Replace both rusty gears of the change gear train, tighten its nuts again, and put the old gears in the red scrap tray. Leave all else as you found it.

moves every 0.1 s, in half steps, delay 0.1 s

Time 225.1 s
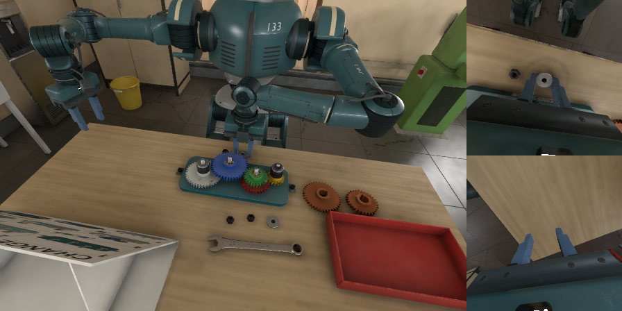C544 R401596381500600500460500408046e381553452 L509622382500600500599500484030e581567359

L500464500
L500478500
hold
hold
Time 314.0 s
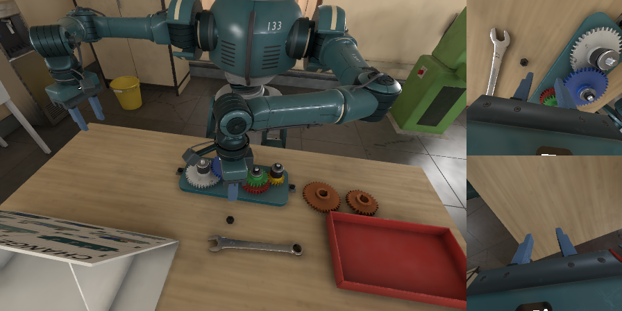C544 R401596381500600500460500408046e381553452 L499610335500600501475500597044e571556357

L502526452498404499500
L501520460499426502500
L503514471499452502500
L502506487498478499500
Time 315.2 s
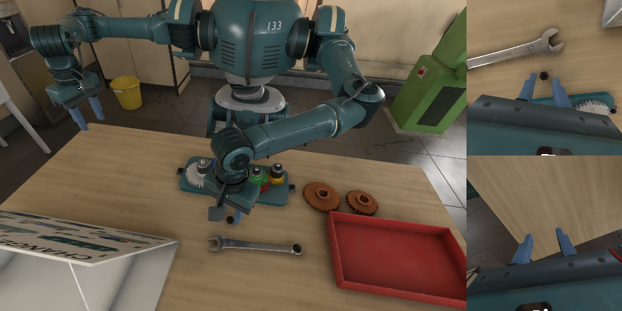C544 R401596381500600500460500408046e381553452 L499619323500600501414500551030e566561358

L500514500
hold
hold
L500500500499500502480
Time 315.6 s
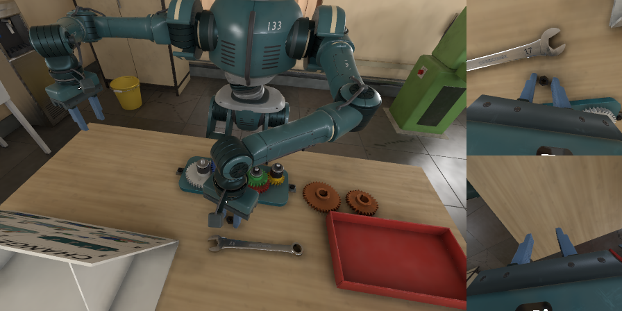C544 R401596381500600500460500408046e381553452 L499623323500600501414500551030e566563358

hold
L500500500500500500500
L500500500
L500498500
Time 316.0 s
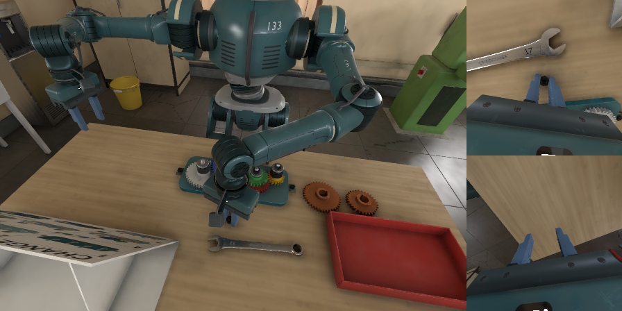C544 R401596381500600500460500408046e381553452 L499623323500600500414500551016e566563358

L500484500
L500470500500500500493
L500462500
L500466500
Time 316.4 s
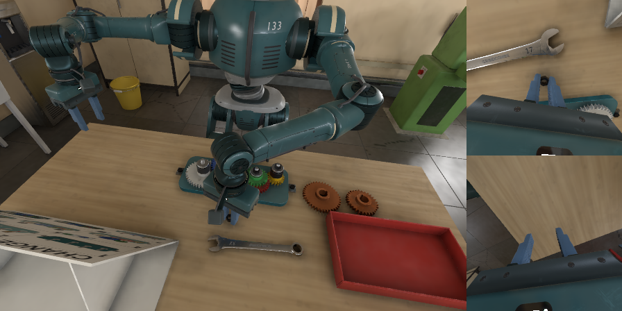C544 R401596381500600500460500408046e381553452 L499620323500600500414500551016e566561358

L500478500
hold
hold
hold
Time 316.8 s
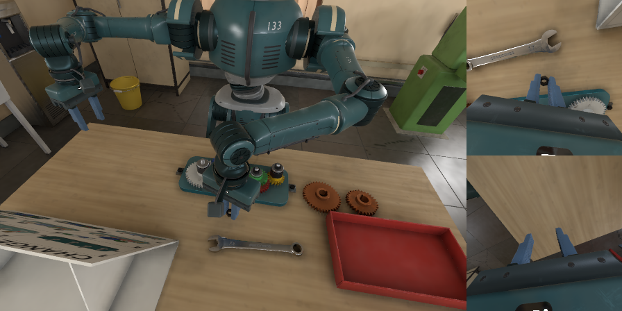C544 R401596381500600500460500408046e381553452 L499615323500600500414500551016e567559357

L490490518500486500500
L479480537500468500500
L468466560498440499500
L459456576500416500500
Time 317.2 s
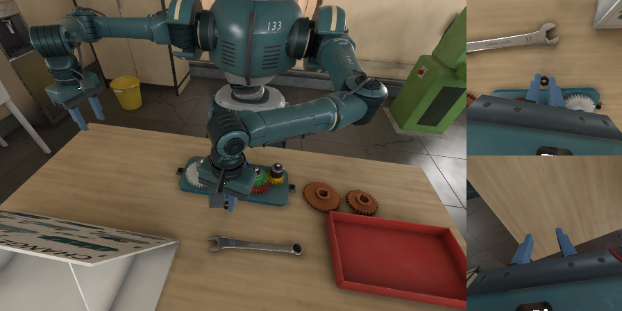C544 R401596381500600500460500408046e381553452 L495611330500600500404500529016e566558357

L454450583500402500500
L456454581501398498500
L457458575501402498500
L462464569502412501500
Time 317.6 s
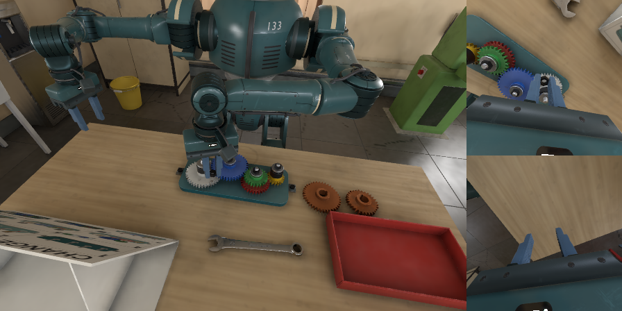C544 R401596381500600500460500408046e381553452 L487602345500600499406500467016e562554357

L470486557502432501500
L475506546500448500500
L486520527501468498500
L494522508500484500500
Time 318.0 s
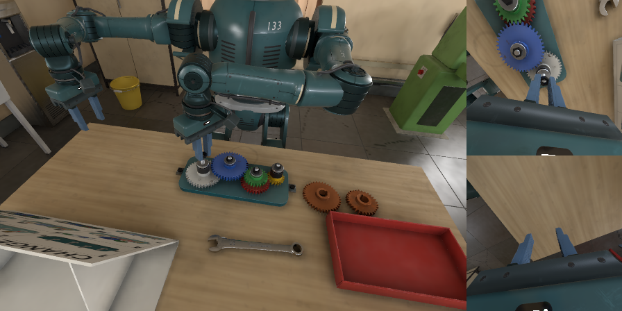C544 R401596381500600500460500408046e381553452 L481601357500600500431500428016e556554358

L500516500502494501500
hold
L501500498500500500500
hold
hold
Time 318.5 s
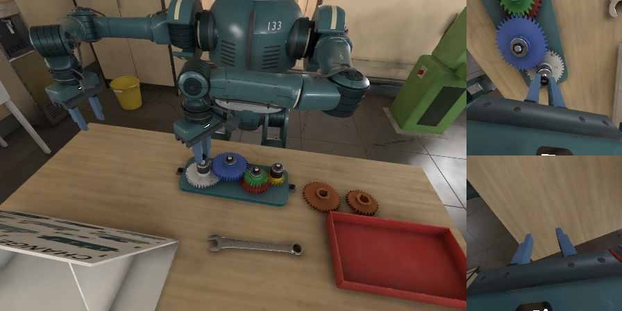C544 R401596381500600500460500408046e381553452 L481603357500600500433500426016e556555358

hold
L500502500
L500506500
L500510500
L500512500
L500510500
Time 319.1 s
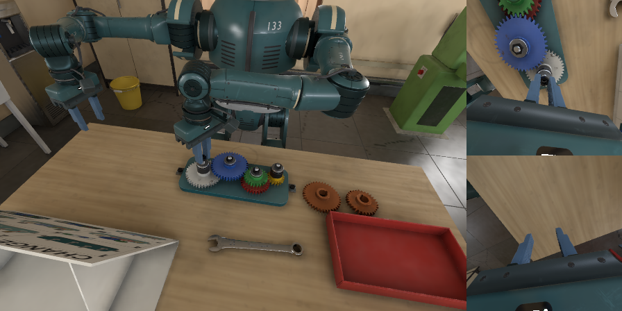C544 R401596381500600500460500408046e381553452 L481604357500600500433500426016e556555358

L500510500
L498508499
L500504500
hold
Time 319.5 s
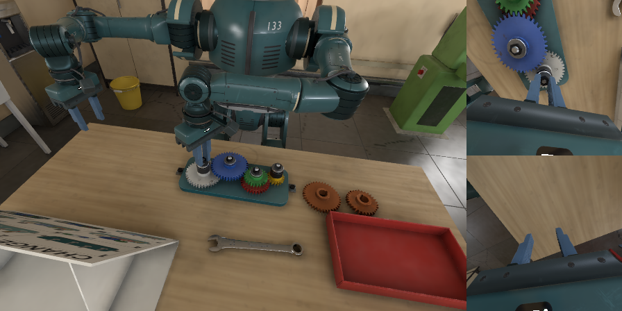C544 R401596381500600500460500408046e381553452 L481606357500600500433500426016e556556358

hold
L500504500500546500500
L500506500500592500500
L498506499500612500500
L498506499500614500500
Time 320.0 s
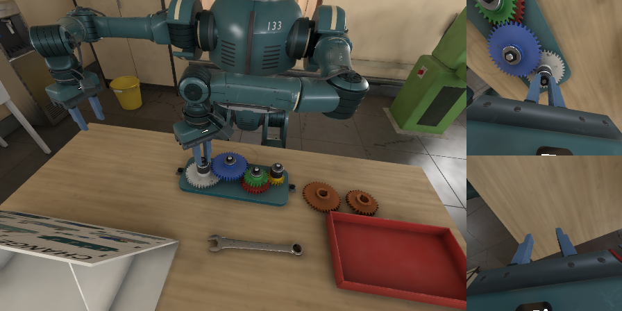C544 R401596381500600500460500408046e381553452 L481606357500600500413500450016e556556358

L498506499500616500500
L498506499500616500500
L499506502500616500500
L499506502500616500500
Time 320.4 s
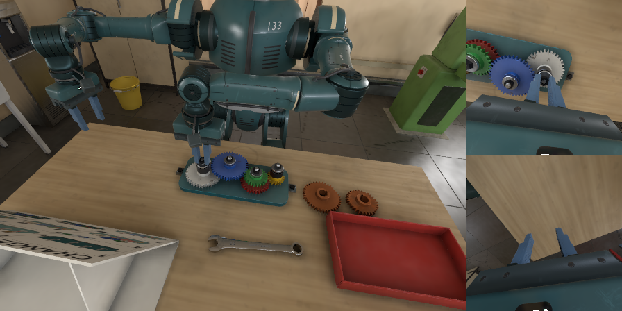C544 R401596381500600500460500408046e381553452 L481606357500600500405500530016e556555358

L499506502500616500500
L499506502500618500500
L499506502500616500500
L499506502501616498500
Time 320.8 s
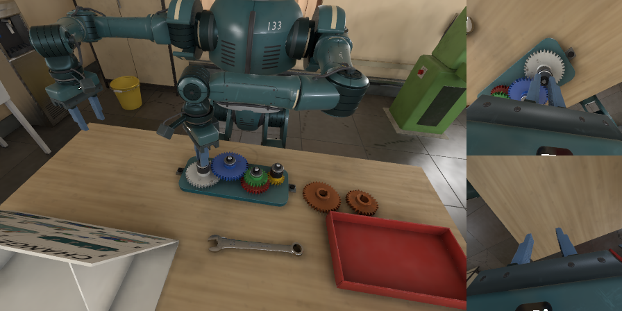C544 R401596381500600500460500408046e381553452 L480606357500600500459500591016e556554358

L499506502503616500500
L499504502502616501500
L500504503502618501500
L500504503502616501500
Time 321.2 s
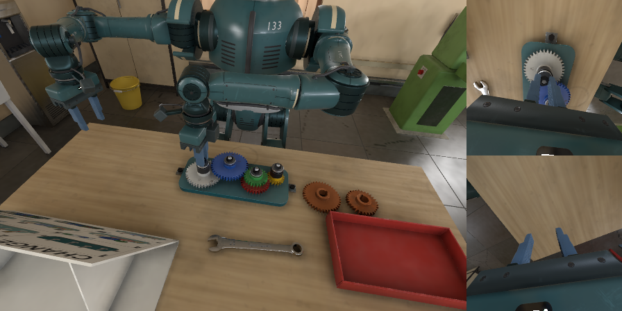C544 R401596381500600500460500408046e381553452 L481606357500600500550500587016e556554358

L500504503502614501500
L502502501500616500500
L502502501500616500500
L502502501503614500500
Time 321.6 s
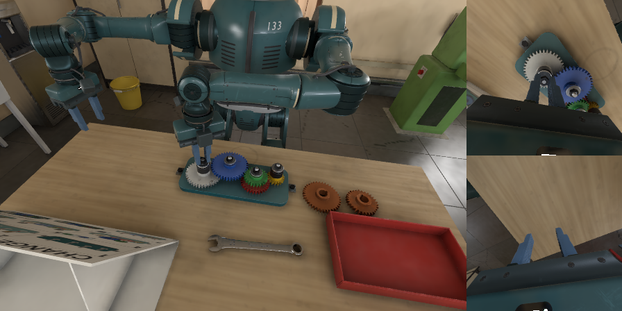C544 R401596381500600500460500408046e381553452 L481606357500600499598500522016e556553358

L502502501501616498500
L502502501500616500500
L502502501500616500500
L502502501500612500500
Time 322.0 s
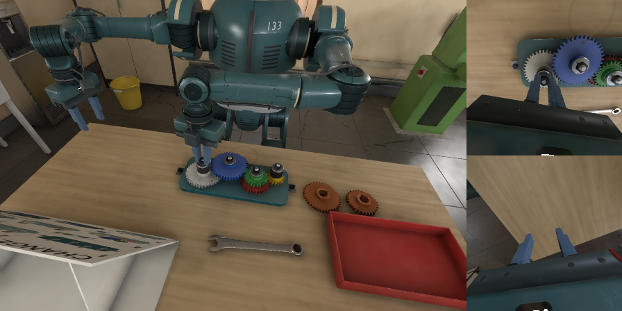C544 R401596381500600500460500408046e381553452 L481606357500600500581500442016e557553358

L500502500501602498500
L500502500501586498515
L500500500500550500509
L500500500500518500500
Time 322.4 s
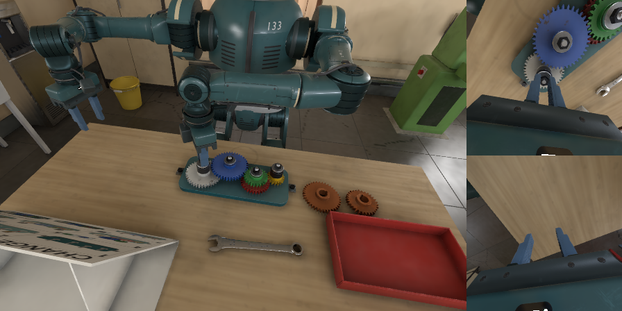C544 R401596381500600500460500408046e381553452 L481606357500600500530500405017e556553358

hold
L500500500500492500500
L500500500500452500500
L498500499500412500500
